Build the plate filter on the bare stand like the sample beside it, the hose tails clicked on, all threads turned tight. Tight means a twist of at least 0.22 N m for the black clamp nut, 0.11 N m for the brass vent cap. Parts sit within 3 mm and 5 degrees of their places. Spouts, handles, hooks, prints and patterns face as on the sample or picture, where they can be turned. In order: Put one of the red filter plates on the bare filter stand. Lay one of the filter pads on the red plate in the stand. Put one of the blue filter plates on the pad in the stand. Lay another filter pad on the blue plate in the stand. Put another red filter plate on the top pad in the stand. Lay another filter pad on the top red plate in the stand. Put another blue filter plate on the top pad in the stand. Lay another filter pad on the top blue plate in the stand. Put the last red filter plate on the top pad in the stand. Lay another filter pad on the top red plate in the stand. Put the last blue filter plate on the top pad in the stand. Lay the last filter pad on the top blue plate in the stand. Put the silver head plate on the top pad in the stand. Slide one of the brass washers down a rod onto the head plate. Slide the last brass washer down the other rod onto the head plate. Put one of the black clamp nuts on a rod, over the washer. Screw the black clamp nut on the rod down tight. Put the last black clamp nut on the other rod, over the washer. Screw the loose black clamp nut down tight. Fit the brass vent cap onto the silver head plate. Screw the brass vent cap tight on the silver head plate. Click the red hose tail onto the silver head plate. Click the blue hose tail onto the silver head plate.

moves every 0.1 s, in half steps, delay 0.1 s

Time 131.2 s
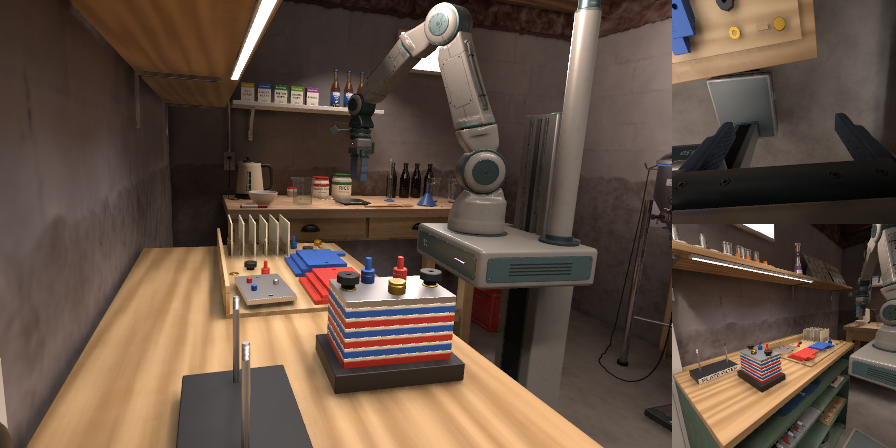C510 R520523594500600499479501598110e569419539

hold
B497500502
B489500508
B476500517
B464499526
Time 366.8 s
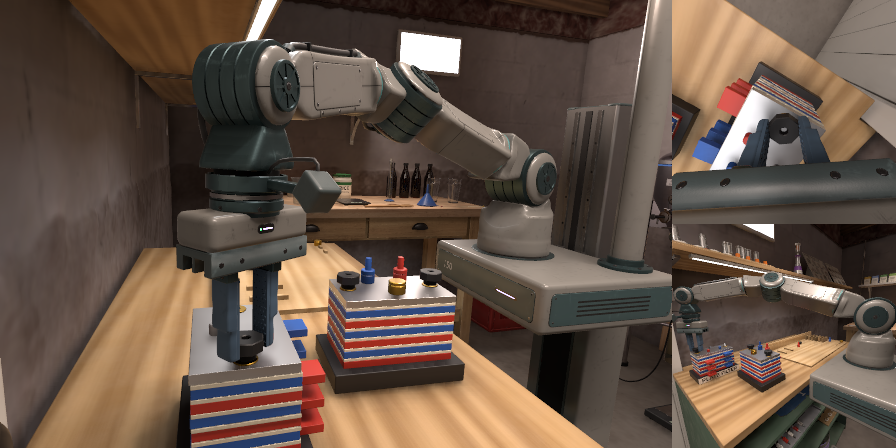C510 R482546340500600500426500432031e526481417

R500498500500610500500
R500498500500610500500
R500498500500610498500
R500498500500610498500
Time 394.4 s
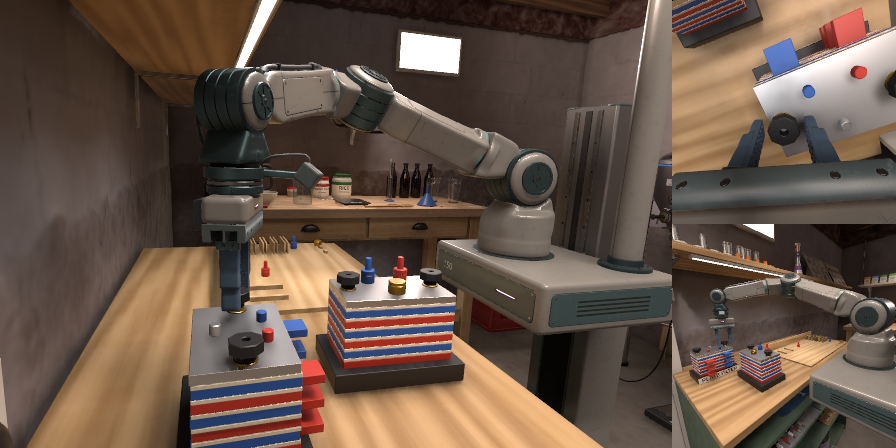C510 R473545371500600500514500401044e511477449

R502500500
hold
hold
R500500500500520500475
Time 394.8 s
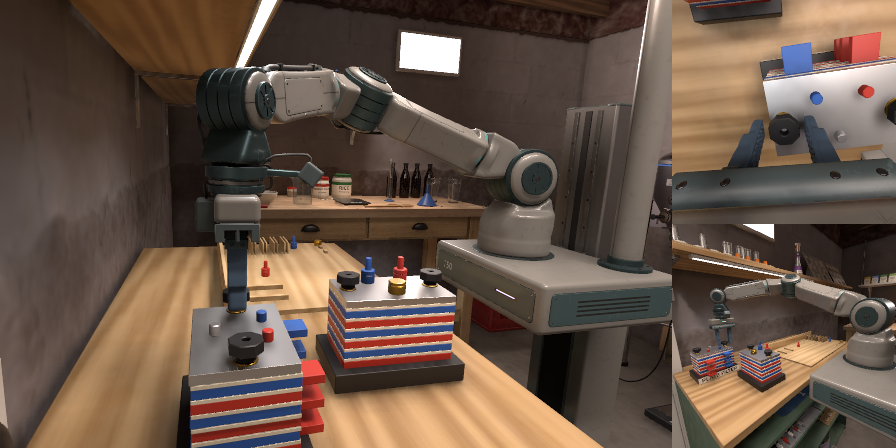C510 R473545371500600500525500403044e511477450

R500500500500544500500
R500500500500572498500e503494495
R500500500500596498500
R500500500500608500500
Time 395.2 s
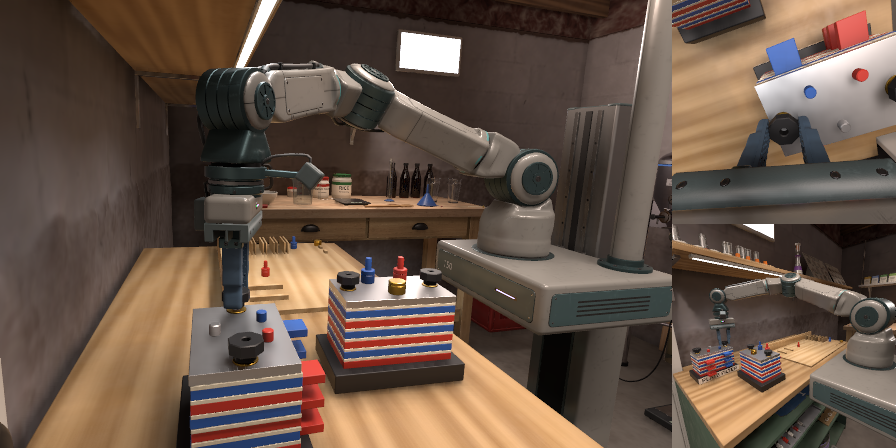C510 R473546371500600500497500400031e511476449

R500500500500612500500e510482492
R500500500500612498500
R500500502500610498500
R500500502500610498500e511482490
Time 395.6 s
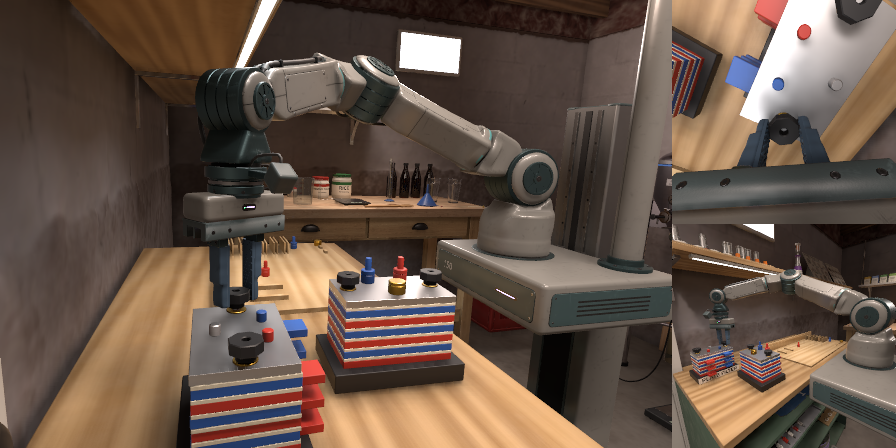C510 R473546371500600500428500431031e513472448

R501500502500612498500
R501498502500612498500
R501498502500612498500e511486488
R501498502500612498500
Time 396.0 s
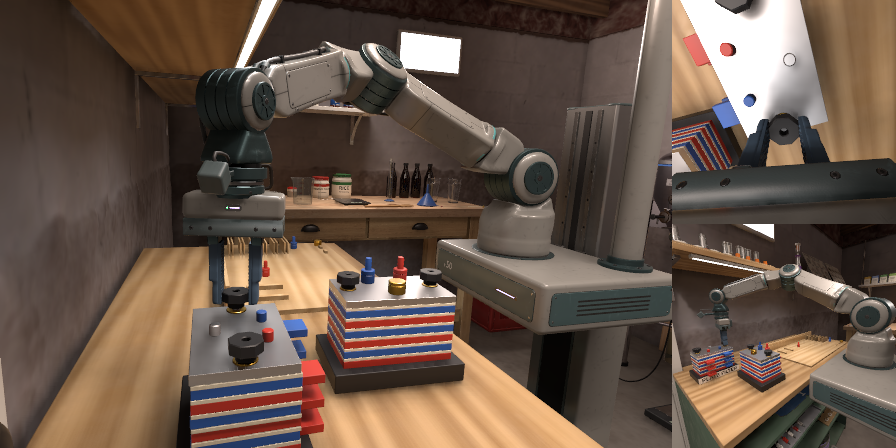C510 R473546371499600500400499502031e516468445

R501498502500610498500
R501498502500610498500
R501498502499612498500e512486486
R501498502499612498500
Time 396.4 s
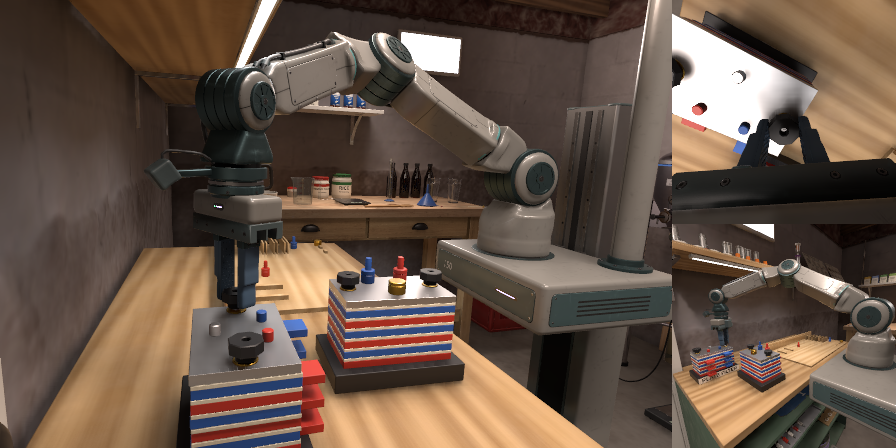C510 R473546371499600500431499572031e519464442

R501498502498612500500
R501498502498610500500e514486487
R501498502498610500500
R501498502498612500500
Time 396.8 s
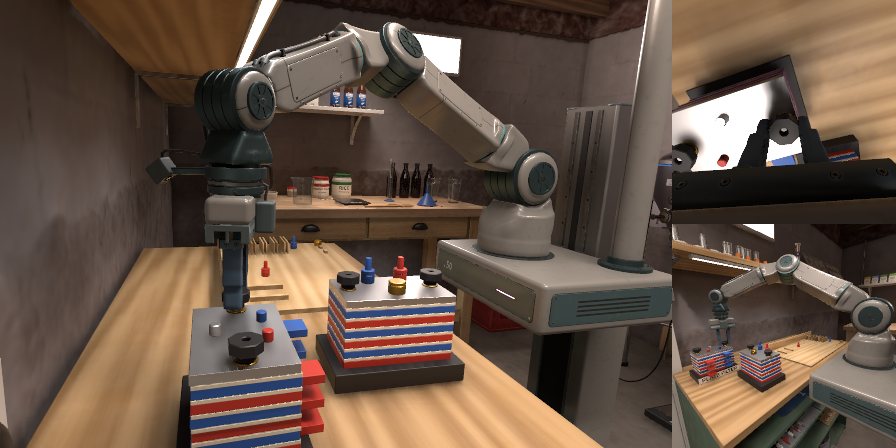C510 R473546371500600501503499600031e522462439

R501498502498612500500
R501498502498612500500e516486485
R501498502500610500500
R501498502500610500500
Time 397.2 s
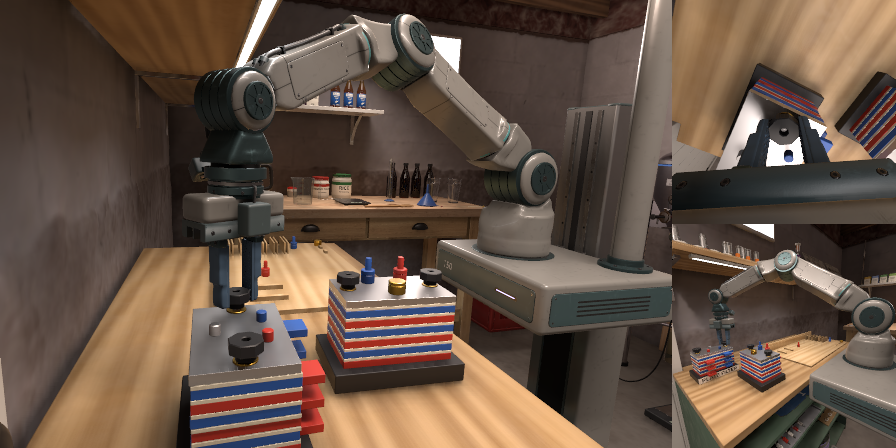C510 R473546371500600500573500569031e526459435

R501498502500612500500
R501496502500612500500e516492485
R501496502500608500500
R501496502500590500500
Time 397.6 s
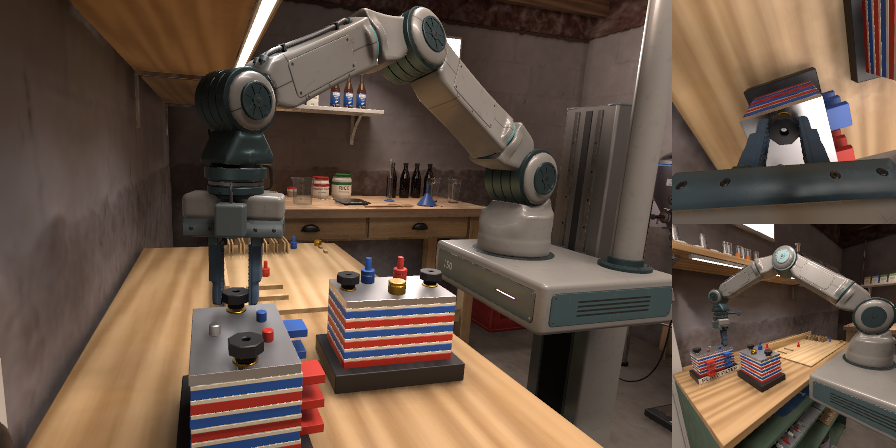C510 R473546371500600500600500497031e529457431

R500496502500568500500
R500496502500538500500
hold
R500496502500502500500
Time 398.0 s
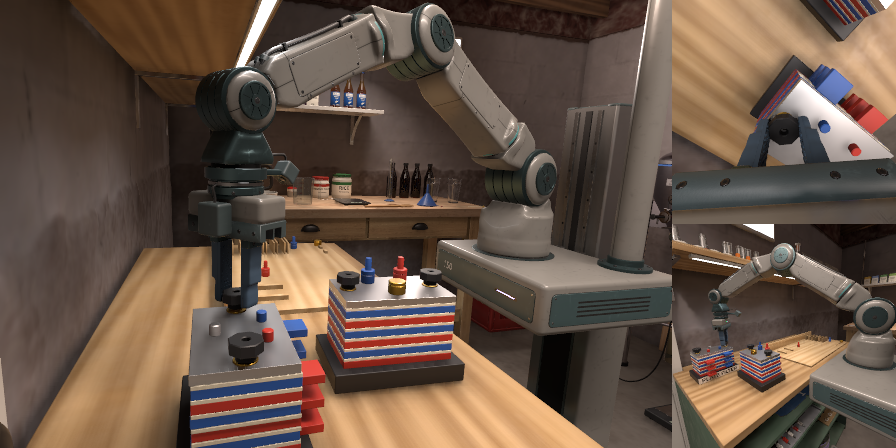C510 R473546371500600500586500449031e532457429

hold
R501496502500498500513
R501496502500490500500
R501498502500478500500
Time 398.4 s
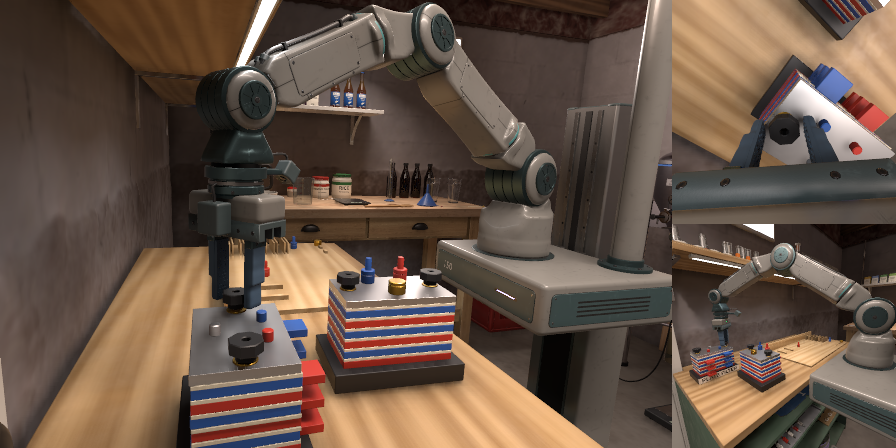C510 R473546371500600500586500449044e532456429

R500502500500456500500
R500502498500432500500
R500500500500408500500e481506520
R500500500500394500500
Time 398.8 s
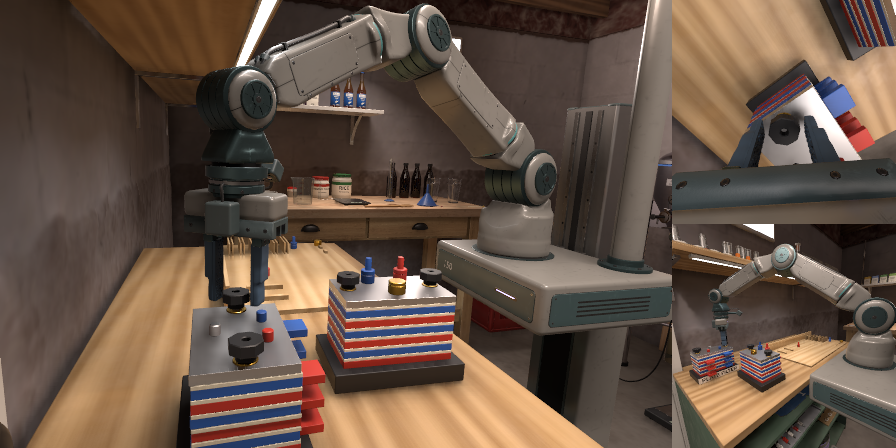C510 R473546371500600500599500484044e531457430

R500500500500386500500
R500500498500384500500
R500500500500384500500
R500500502500386500500e478514523
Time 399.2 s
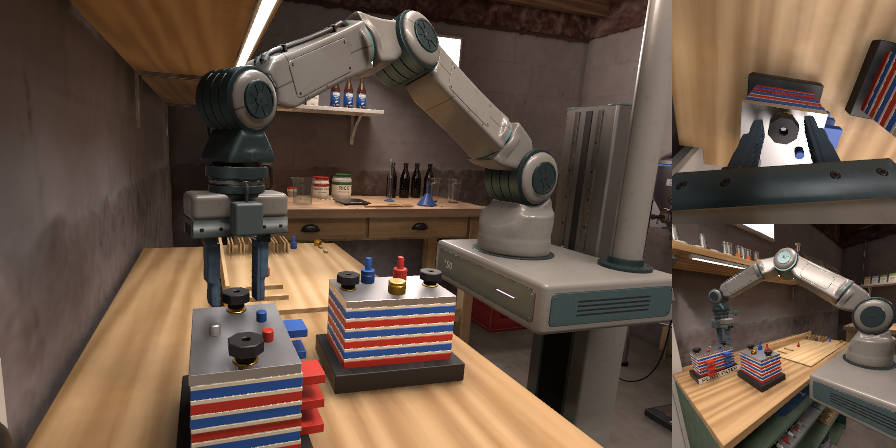C510 R473546371500600500580500560044e527458434

R500500500500384500500
R500500500500384500500
R500500500500384500500
R502500500500384500500e479518517
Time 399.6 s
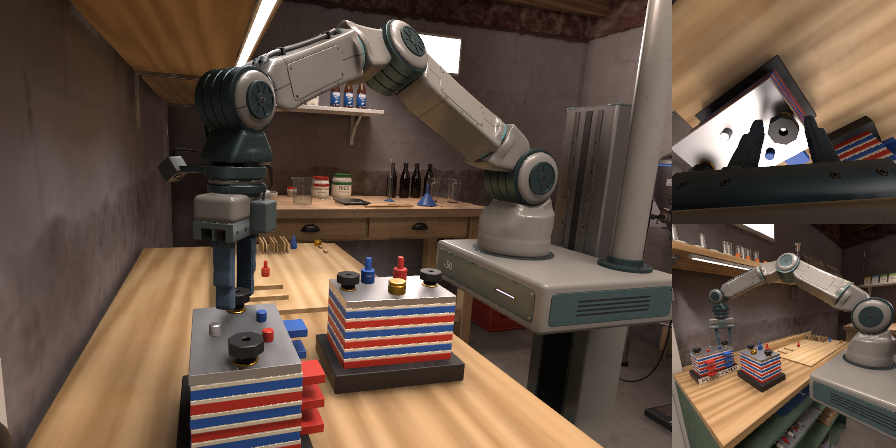C510 R473545371500600500511500599044e523461439

R500500500500384500500
R500500500500384500500
R500500498500384500500
R500500500500386500500e484520516
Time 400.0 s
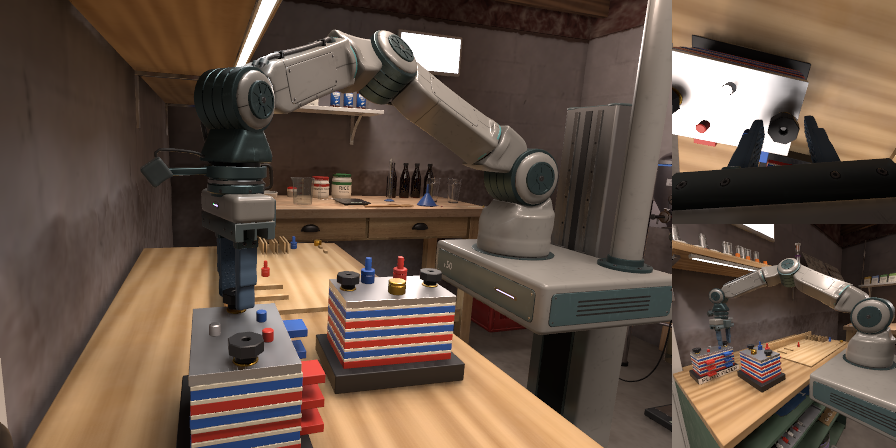C510 R473546371500600500434500575044e519464442

R500500500500386500500
R500502500500384500500
R500500500500384502500
R500500500500384502500e484520515
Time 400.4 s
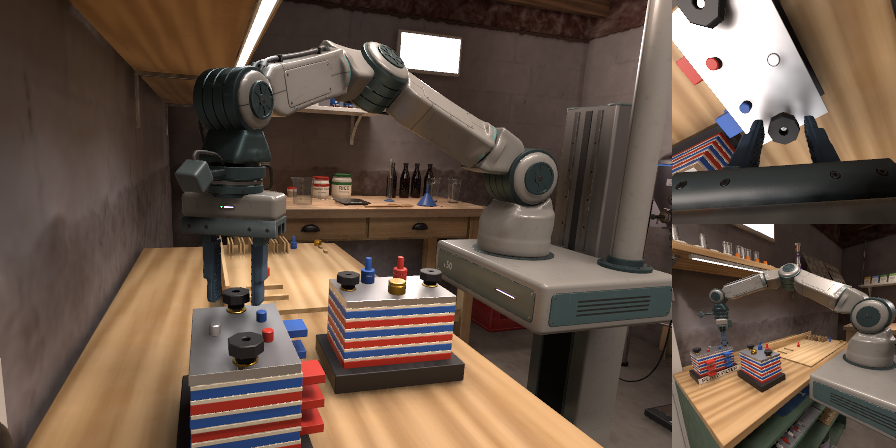C510 R473546371500600500400500504044e516468445

R502500500500384500500
R500500500500384500500
R500500500500384500500
R500500500500384500500e487524509
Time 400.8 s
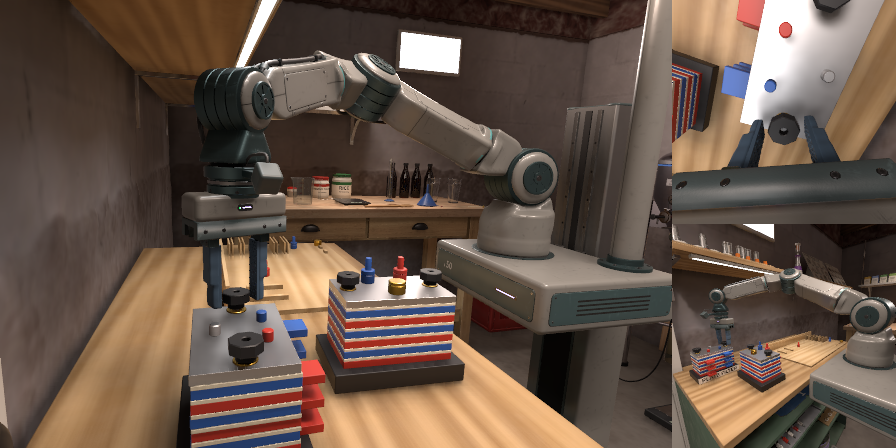C510 R473546371500600500429500429044e514472447

R500500500500384500500
R500500500500388500500
R500500500500406500500
R500500500498430500500
